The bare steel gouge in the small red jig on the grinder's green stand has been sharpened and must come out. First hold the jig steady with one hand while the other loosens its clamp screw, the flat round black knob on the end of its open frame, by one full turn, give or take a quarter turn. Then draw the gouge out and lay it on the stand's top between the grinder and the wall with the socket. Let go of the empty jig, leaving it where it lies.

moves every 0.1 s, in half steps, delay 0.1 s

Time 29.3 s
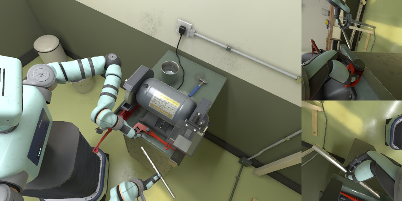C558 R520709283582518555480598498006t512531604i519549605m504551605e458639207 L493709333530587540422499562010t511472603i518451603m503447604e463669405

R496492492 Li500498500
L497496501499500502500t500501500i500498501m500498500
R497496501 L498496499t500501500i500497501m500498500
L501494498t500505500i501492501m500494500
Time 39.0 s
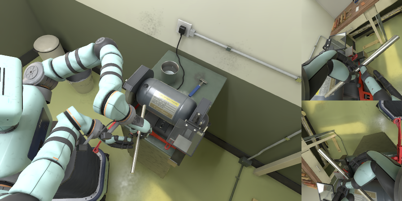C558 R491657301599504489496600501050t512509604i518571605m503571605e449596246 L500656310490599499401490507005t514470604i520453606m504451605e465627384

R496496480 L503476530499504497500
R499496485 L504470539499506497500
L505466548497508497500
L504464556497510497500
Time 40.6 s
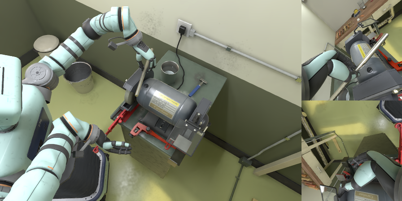C558 R491657298599504488496600501052t512507604i518572605m503572605e449596242 L504641378498600492408501538005t516470604i518452606m504453605e438641432

L496512596501510498500
L500516595501508498500e467524523
L503520592501508498500e475526517
L506528590503510499500t501476489m500506496
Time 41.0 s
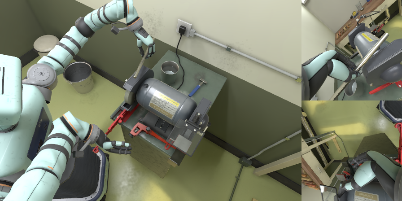C558 R491657298599504488496600501052t512507604i518572605m503572605e448596242 L504645400499600492411503545005t516470604i518452606m504453605e429645438

L511534588503510499500
L515540583501508496500
L521548577501508496500
L526556568503506497500
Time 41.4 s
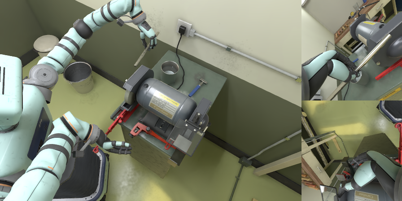C558 R491657298599504488496600501052t512507604i518572605m503572605e448596242 L508654419501600492414505551005t514470604i518452606m504452605e427651440

L530562554503506497500
L534562545503506497500
L535564535505504497500
L533562528503504497500
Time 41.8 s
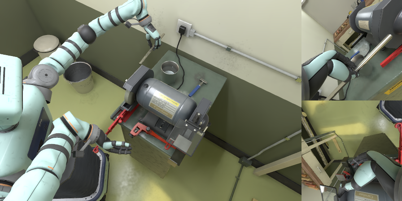C558 R491657298599504488496600501052t512507604i518572605m503572605e448596242 L515669432503600493417506555005t514470604i518452606m504452605e432658438

L532556525503504497500
L530554523503502497500
L528552518503502497500
L523548512503502497500
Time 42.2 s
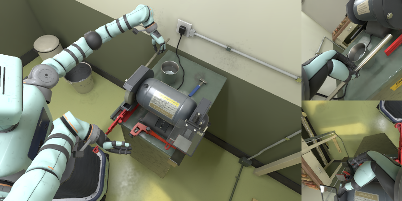C558 R491657298599504488496600501052t512507604i518572605m503572605e448596242 L522683439504600494418507557005t514470604i518452606m504452605e438664434

L519546506
L516542503
L512538502
L510534501503502499500t501477490m500507497
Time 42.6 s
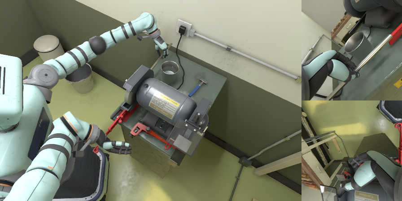C558 R491657298599504488496600501052t512507604i518572605m503572605e448596242 L527694442505600495419507558005t514470604i518452606m504452605e442667430

L509530499
L505526497
L501522496
L499516496
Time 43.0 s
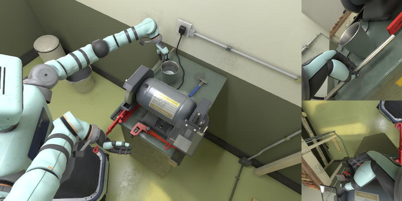C558 R491657298599504488496600501052t512507604i518572605m503572605e448596242 L529702442506600496419507559005t512470604i518452606m504451605e445669428

L499504497
hold
hold
hold
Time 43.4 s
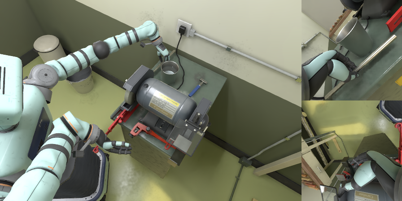C558 R491657298599504488496600501052t512507604i518572605m503572605e448596242 L530704442506600496419507559005t512470604i518453606m504451605e445670427

hold
hold
R497498495 L496492494
L494492492
hold
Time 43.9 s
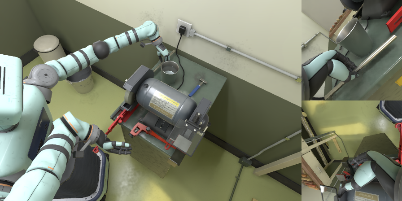C558 R491657297599504488496600501052t512507604i518572605m503572605e448596242 L529704442506600496419507559005t512470604i518453606m504451605e445670428

hold
hold
L497502497498498499500
L497508497t504477490i498519491m500509496
L496510499500498500500
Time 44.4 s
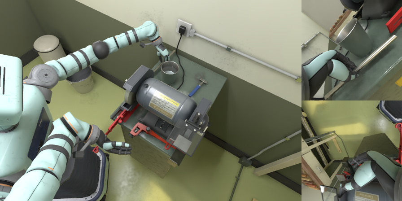C558 R491657297599504488496600501052t512507604i518572605m503572605e448596242 L529705442506600495419508558005t512470604i518453606m504451605e444671428

L496510499
L497508497500498500500
L497504497500496500500
L497502497
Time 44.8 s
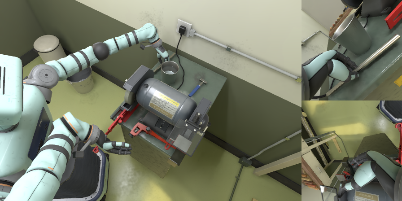C558 R491657297599504488496600501052t512507604i518572605m503572605e448596242 L529708442506600495418508557005t513470604i520453606m504451606e444672428

L497502497
hold
hold
L495496496t503482493i496515493m500507496
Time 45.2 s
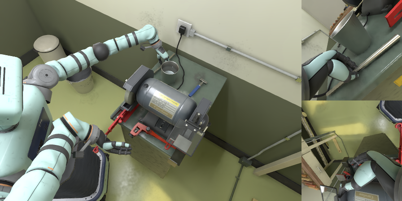C558 R491657297599504488496600501052t512507604i518572605m503572605e448596242 L530710442506600495417507556005t513470604i520453606m504451606e444673428

Lt501494498i498505498m500503499
Lt500501500i501500500m500499500
Lt500501500i503499500m500498500
Lt500502500i501499500m500497500
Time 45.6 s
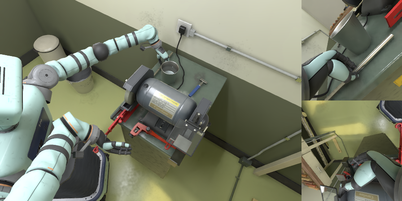C558 R491657297599504488496600501052t512507604i518572605m503572605e448596242 L529710442506600495417507556009t513471604i520451606m504449606e444673428

Lt500503500i501498500m500498500
Lt500506500i501494499m500495499
Lt500506500i500494499m500496499
Lt500506500i498496499m500498499
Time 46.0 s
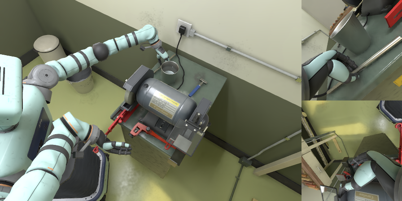C558 R491657297599504488496600501052t512507604i518572605m503572605e448596242 L529710442506600495417507556014t513474604i520448606m504446606e444673428

Li498499500
Lt500506500i498498500m500498500
Lt500506500
L497492497t500506501i499497500
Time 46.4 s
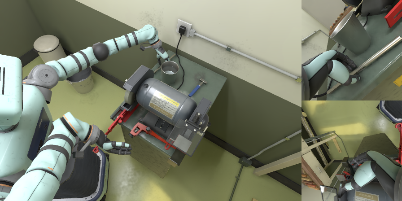C558 R491657297599504488496600501052t512507604i518572605m503572605e448596242 L529709442506600495417507556022t513479604i518444605m504444605e444673428

L496476499t500505501
L494458498i500496500m500496500
L483440501t500506500i500491500m500491500
L473428504t500507500i500489500m500488500
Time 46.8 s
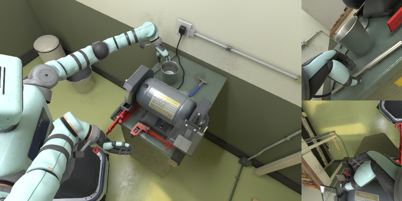C558 R491657297599504488496600501052t512507604i518572605m503572605e448596242 L528702442506600495417507556033t512485605i518439606m504439605e442670430

L465428505i500491500
L461434508
L463444509
L468452506
